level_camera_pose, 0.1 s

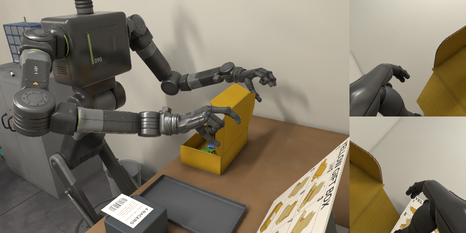R 129 385 721, 81 57 -12, 57 -82 -8, 80, tips 15 -1 124, 23 95 125, 6 94 125, -10 40 66, -21 39 59. L 330 383 1030, 43 57 -69, -30 82 49, 80, tips 15 1 124, 24 -94 125, 6 -94 125, -10 -40 67, -21 -39 60. Base. Camera 1390, -2 41 91, 100 5 0
R532596430581557488557418492080t500500500i500500500m500500500r500500500l500500500 L582596507543557431470582549080t500500500i500500500m500500500r500500500l500500500 B500500500

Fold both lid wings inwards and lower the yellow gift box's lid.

Ri500501500l500500499 L583596507543557431470582549080l500501500
